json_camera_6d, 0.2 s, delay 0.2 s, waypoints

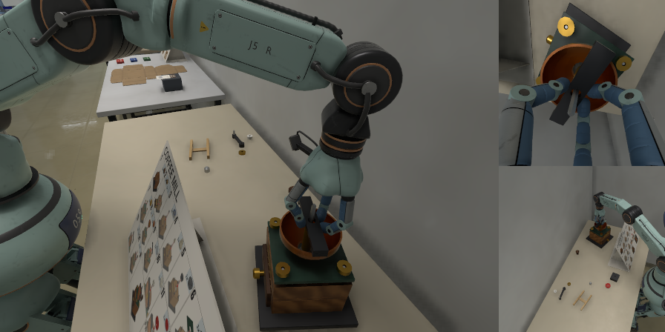R 120 98 453, -7 82 57, 100 4 6, 21, tips 0 -26 147, 11 10 144, -11 10 143. Base. Camera 1303, -1 -82 -57
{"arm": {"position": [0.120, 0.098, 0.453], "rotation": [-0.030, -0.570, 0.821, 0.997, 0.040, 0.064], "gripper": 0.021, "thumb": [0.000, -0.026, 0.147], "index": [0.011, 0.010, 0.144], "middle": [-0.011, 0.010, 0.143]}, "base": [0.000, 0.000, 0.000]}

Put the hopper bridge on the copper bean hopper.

{"arm": {"position": [0.120, 0.110, 0.461], "rotation": [-0.030, -0.570, 0.821, 0.997, 0.039, 0.063], "gripper": 0.047, "thumb": [0.000, -0.032, 0.147], "index": [0.029, 0.016, 0.147], "middle": [-0.028, 0.016, 0.147]}, "base": [0.000, 0.001, 0.000]}
